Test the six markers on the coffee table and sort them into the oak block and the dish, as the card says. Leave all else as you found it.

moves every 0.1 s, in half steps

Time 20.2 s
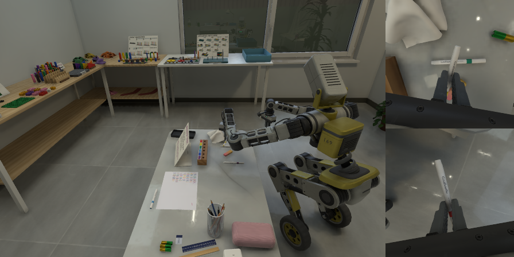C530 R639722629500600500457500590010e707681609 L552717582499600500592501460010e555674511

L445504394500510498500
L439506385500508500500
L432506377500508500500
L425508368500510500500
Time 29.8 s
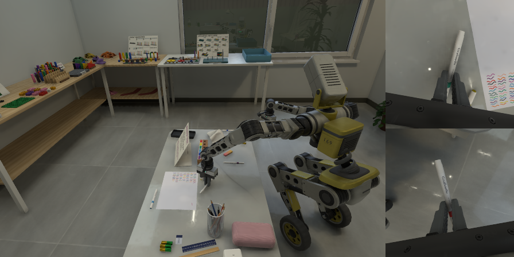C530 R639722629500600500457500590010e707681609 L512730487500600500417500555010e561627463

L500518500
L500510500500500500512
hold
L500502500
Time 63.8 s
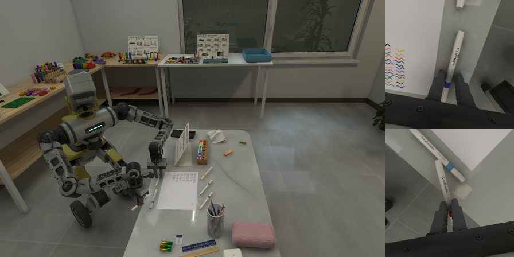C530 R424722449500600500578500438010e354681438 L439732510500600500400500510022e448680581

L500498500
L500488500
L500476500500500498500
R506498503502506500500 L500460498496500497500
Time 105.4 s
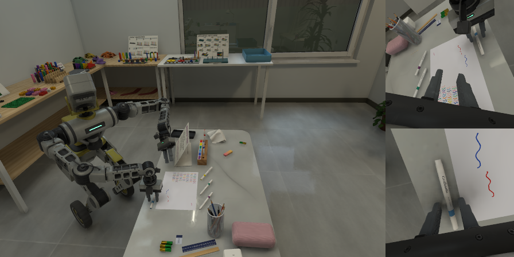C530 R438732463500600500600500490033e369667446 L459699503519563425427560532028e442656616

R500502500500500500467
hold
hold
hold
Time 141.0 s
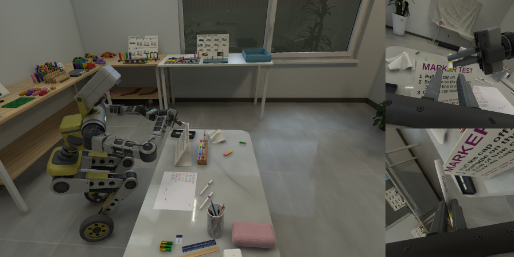C530 R466675586523559577467579449010e436661473 L447672593591513462463487408029e347683659

R500500498 B500500423
L500500498 B500500420
B500500418
B500500418
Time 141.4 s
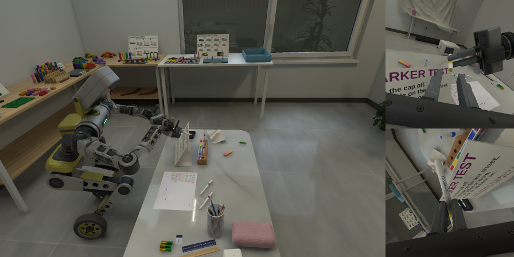C530 R474675549543559568454579460010e417661451 L458672561578513439440487421029e376684652

B500500418
B500500418
B500500420
B500500422
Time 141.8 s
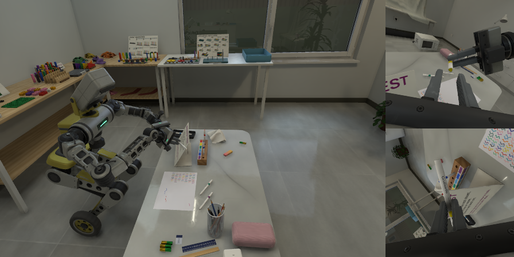C530 R472675515559559555446579472010e393661433 L460672530560513421422487438029e403684639

B500500425
B500500429
B500500434
L500500502 B500500438
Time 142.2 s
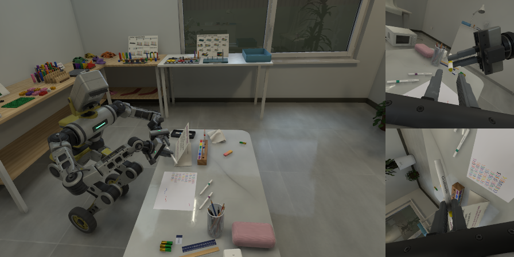C530 R464675486569559541441579485010e369661423 L455672503542513410411487457029e423684622

B500500444
R502500500 B500500450
R502500502 B500500457
B500500464
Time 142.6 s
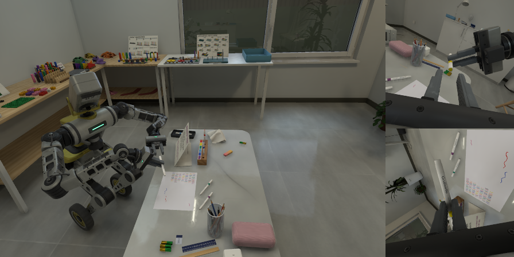C530 R454675467575559530439579494010e350661420 L448672485527513405405487471029e435683608

B500500472
L500500502 B500500479
B500500487
R502500502 L502500502
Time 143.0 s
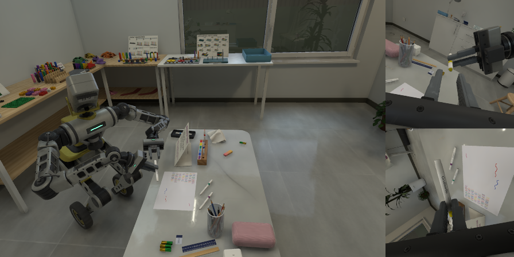C530 R449675459577559525439579498010e342661419 L444672478521513403403487478029e440683601

hold
hold
hold
R500506500 L501508494
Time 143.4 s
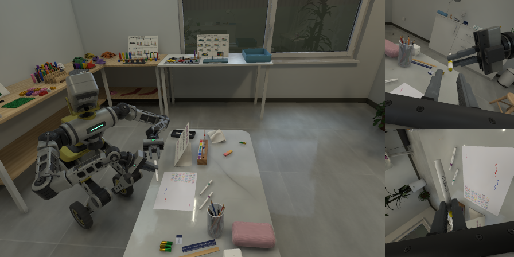C530 R449675459577559524439579498010e343661419 L445672478521513403403487478029e440683601

R500514500 L502516486
R500526500 L505530473
R500534500 L506540463
R500540500 L507544459
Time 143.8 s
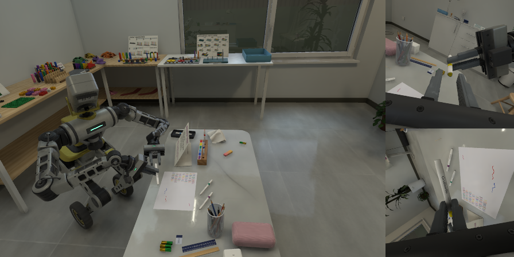C530 R449681459577560524439579498010e342663420 L446679472520513403403487478029e439688596

R500536502 L507542463
R498528502 L506534471
R498518500 L504522481
R500510500 L502510488
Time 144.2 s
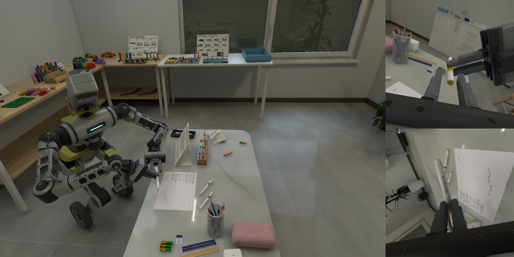C530 R449686460577559524439579498010e341666420 L447686466520513403403487478029e437693590

L501504490500500500472
R500500500
hold
L500498500
hold
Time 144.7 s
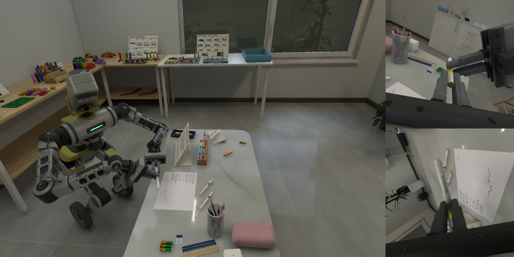C530 R449686460577559524439579498010e341667420 L447686465520513403403487478011e437693589

R501500496 L499498506
R503502490 L498498512
R505504475 L496498521
R507504473496500500500 L497500527
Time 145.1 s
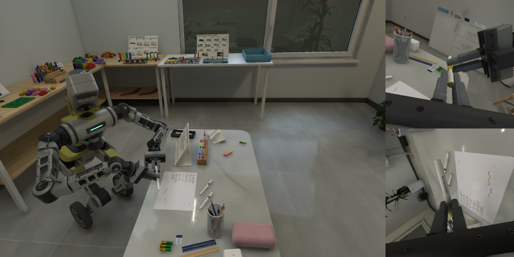C530 R450687456577560524439579498010e341667420 L447685468520513403403487478011e437693591

R507506479483494496500 L503512524508502499500
R509510489469486492500 L512530517518504498500
R510524503446476487500 L527556507528506499500
R512536515426466485500e515492504 L540580501538508499500
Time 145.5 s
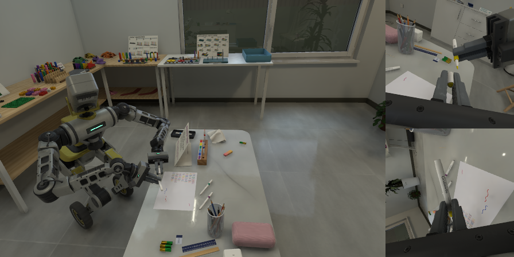C530 R452691455578560516448578465010e342666420 L451695471517528406402492480011e440686595

R513556521416462486500e521498509 L548596498544510499500
R513574521414462488500e526508515 L550604500546510498500
R511596523416464492500e527524521 L546610500544512499500
R511604521421466494500e529532527 L542606501540512499500
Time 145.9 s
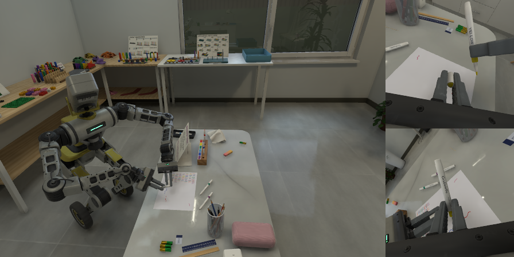C530 R455709460581559500471540413010e347668423 L461718471510557419401499487011e448673588

R508592515441474497500 L532590500530508500500
R505572507464486498500 L518570500518504500500
R504548501484494500500 L506546501508502501500
R504528500 L502524502
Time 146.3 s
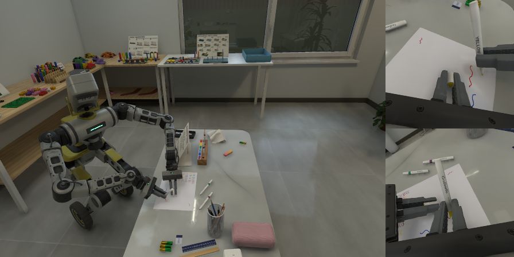C530 R456722461581558494480518404010e351675428 L465730471508566426401500490011e449673580

R502512500500500500500 L500510500
R502506498
L498510500502500500500
R500504500
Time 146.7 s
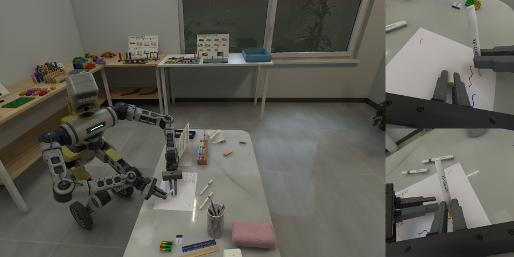C530 R456723461582557494480518404010e351676429 L465731471508566425401500490011e449673580

hold
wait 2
R494504497
R487504494
R490504487
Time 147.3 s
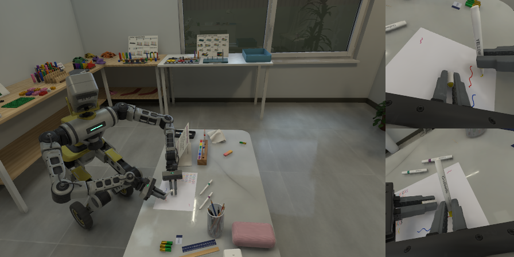C530 R455723460582557494480518404010e350676428 L465731471508566425401500490011e449673580

R498504484
R504504481
R504504481
R496502484
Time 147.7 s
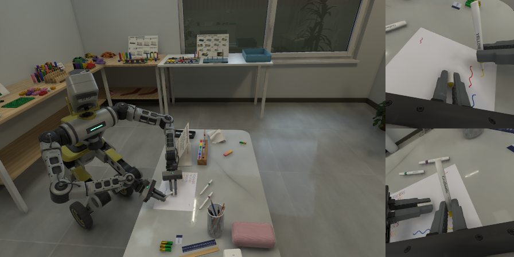C530 R455724458582558494480518404010e349675427 L465731471508566425401500490011e449673580

R488502487
R485502492
R485502494
R493504489
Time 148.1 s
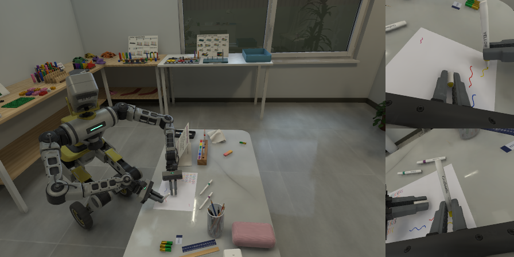C530 R452723455582557494480518404010e346675425 L465731470508566425401500490011e449673580

R500502484
R504502481e501488496
R504502481
R496502486
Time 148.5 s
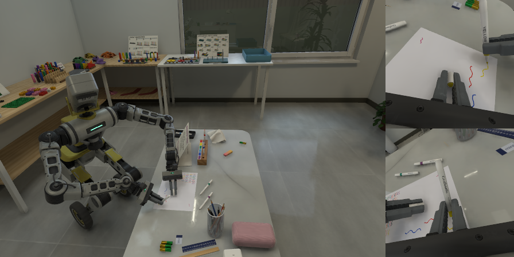C530 R453724452582558494480518404010e346673424 L465731470508566425401500490011e449673580

R489502491
R492496497 L498502502
R496482500504502501500 L498492502500500500500
R498452502516506500500 L490464501494498501500
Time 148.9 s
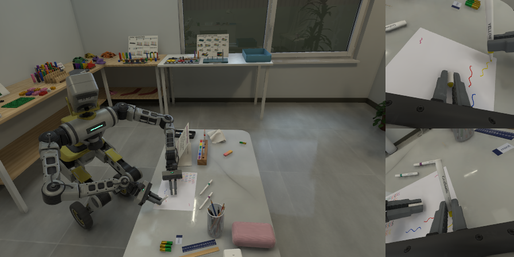C530 R451721451581558495479521405010e344672423 L465729471508566425401500490011e449673580

R498426502532512500500 L482432498484494500500
R498408502553522502500e488458481 L472410499474492499500
R500400504571530503500e488458483 L462400501464490500500
R501406506579534506500 L456396501460490503500
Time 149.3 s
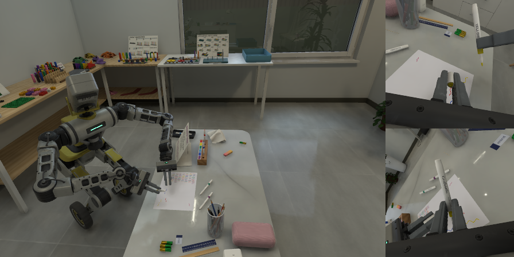C530 R451701452580560506462558428010e341664419 L458709471513549414401497483011e448674589

R500420504580536510500 L454400502458490503500
R500440504580534514500 L454406502458490501500
R501456506576532515500 L458414501460492501500
R499474510560528513500 L467434496466494502500
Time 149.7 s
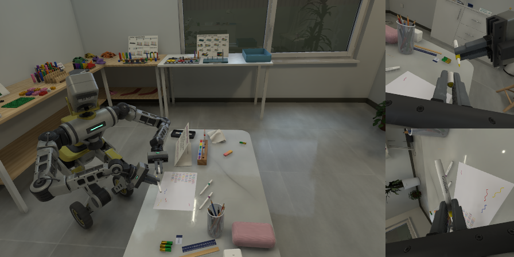C530 R451688453577560520443580482010e340662419 L448690471519522404403490479011e441685596

R498484512542520511500e500500500 L479454491476496501500
R498494512523510507500 L491478489486496500500
R499496510508504501500 L497492490
R499500506502500500500
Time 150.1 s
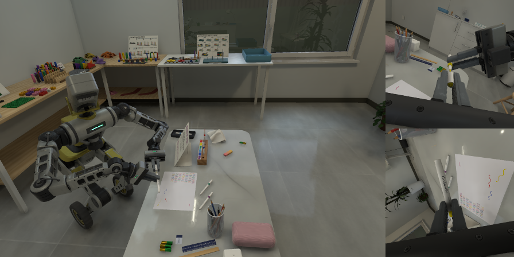C530 R450687455577560524439579498010e340663419 L446685469521513403403488478011e437692594

hold
hold
hold
R500500502 L502502498
R499500506 L501502494
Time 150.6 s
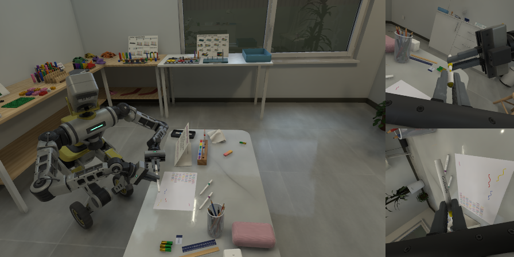C530 R450687455576560524439579498010e340663419 L446685469521513403403488478011e437692593

R498498512 L501502490
R498498514500502500500 L502502486
R498498516 L504502483
R496498517 L504502483
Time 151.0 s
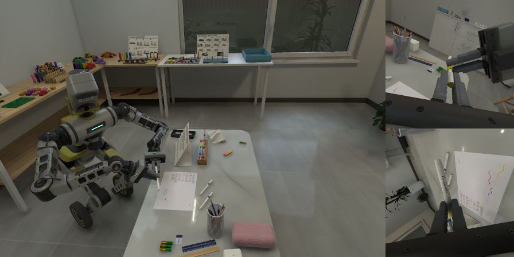C530 R450687458577560524439579498010e341663419 L447686466521513403403488478011e437692590

R496498517 L502504486500502500500
R498498514498500500500 L502502488
R498498518 L502502488
R497498523 L502502488
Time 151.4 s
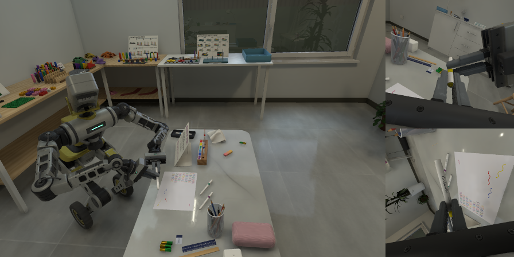C530 R449686459577561520439579498010e341663419 L447686464520513403403488479011e438692589

hold
R499498522
R500500514 L502502498
R501500508 L499500504
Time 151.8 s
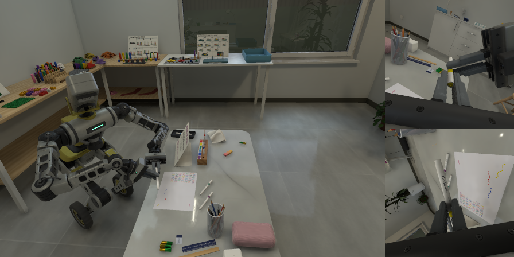C530 R449686459577560521439579498010e341663419 L447686465520513403403488479011e438692589

R500500504 L498500502
hold
hold
hold
R500500500500500500519
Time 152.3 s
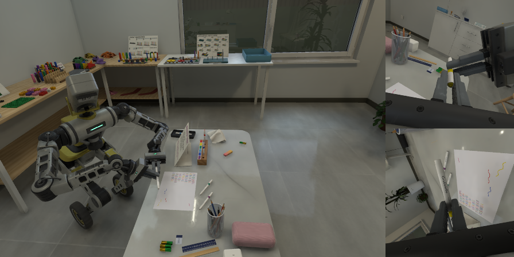C530 R449686460577560523439579498010e341663419 L447686465520513403403488478011e438692589

hold
hold
hold
R496496499
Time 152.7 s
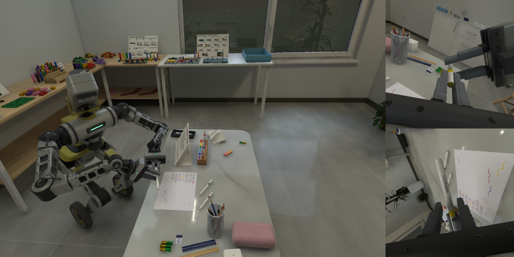C530 R449686460576560523439579498029e341663419 L447686465520513403403488479011e438692589

R487490496
R475480491 L505496507502500500500
R467474490 L512490519508500497500
R469476492 L525478539515502494500
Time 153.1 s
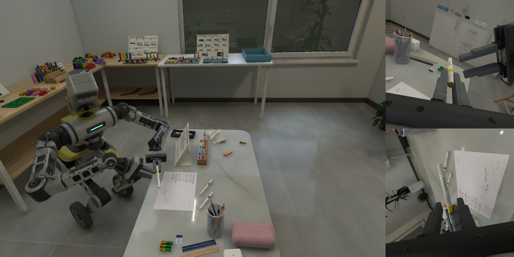C530 R443682458577560523439579498029e337661417 L449684468520517403403490478011e439689591

R481486494 L542466565525504491500
R492492497 L554458582533506488500
L559460589537506487500
L560462593539506487500
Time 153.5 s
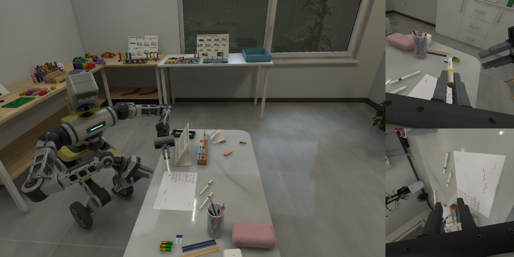C530 R442680457577560523439579498029e335660416 L461676486519538410402504481011e446664606

L562466597539510487500
L563472601541512487500
L559478602539514489500
L559484600539514489500
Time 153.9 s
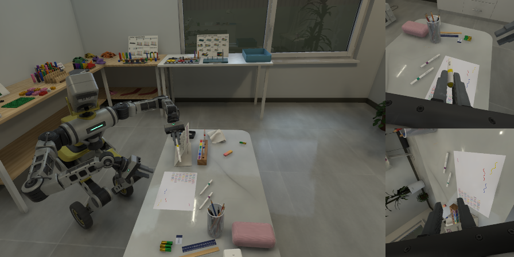C530 R442680457577560523439579498029e335660416 L474670508516561422402517493011e442651616

L559492600539516491500
L559498600539516491500
L559506602539518491500
L559512604539518493500
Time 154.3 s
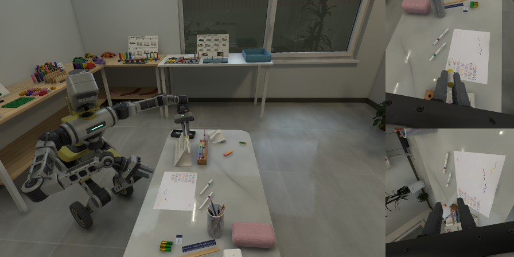C530 R442680457577560523439579498029e335660416 L486670530512580441403522511011e440649618

L559520604540520495500
Re500502500 L559526606542520495500e508490487
Re498494498 L557534606542520497500e508490483
L557540606540522497500
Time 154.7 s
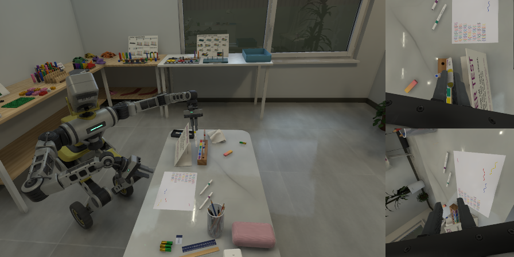C530 R442680457576560523439579498029e335660416 L497674550507592462406520530011e442647616

L557548606540522499500
L553552602538522501500
L550556599536522502500
L545554589534520502500
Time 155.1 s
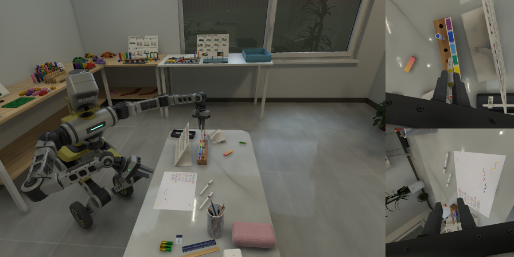C530 R442680457577560523439579498029e334659416 L510686575501599490414506551011e445647611

L534542566527514503500
L521528540516510502500
L510514519
L505504505504500500500
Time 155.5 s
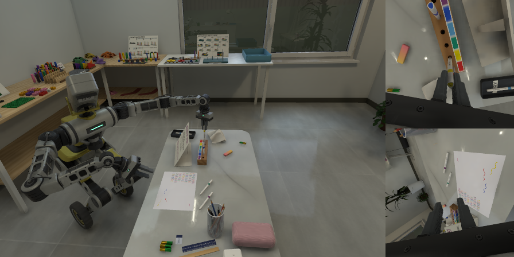C530 R442680457577560523439579498029e334660416 L513691582500600499417500556011e447648607

hold
hold
hold
L500504500
L500508500
